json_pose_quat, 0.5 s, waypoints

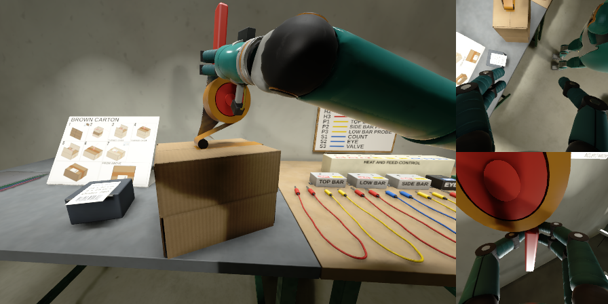R 572 -153 383, 98 5 21, -4 100 -2, 16, tips 0 -17 144, 12 17 145, -12 15 146. L 420 251 507, 6 -40 -91, -100 -3 -5, 88, tips 0 53 146, 12 -52 147, -12 -52 147. Base. Head -21 14. Camera 195 -33 280, 91 -34 -24, -35 -94 0
{"right": {"position": [0.572, -0.153, 0.383], "rotation": [0.777, -0.021, 0.629, 0.010], "gripper": 0.016, "thumb": [0.000, -0.017, 0.144], "index": [0.012, 0.017, 0.145], "middle": [-0.012, 0.015, 0.146]}, "left": {"position": [0.420, 0.251, 0.507], "rotation": [0.125, 0.700, -0.683, 0.166], "gripper": 0.088, "thumb": [0.000, 0.053, 0.146], "index": [0.012, -0.052, 0.147], "middle": [-0.012, -0.052, 0.147]}, "base": [0.000, 0.000, 0.000], "head": [-0.358, 0.239]}

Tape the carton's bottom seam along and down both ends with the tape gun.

{"right": {"position": [0.571, -0.098, 0.382], "rotation": [0.777, -0.025, 0.629, 0.008], "gripper": 0.001, "thumb": [0.000, 0.004, 0.134], "index": [0.012, -0.002, 0.137], "middle": [-0.012, -0.004, 0.137]}, "left": {"position": [0.420, 0.251, 0.506], "rotation": [0.122, 0.702, -0.682, 0.163]}}
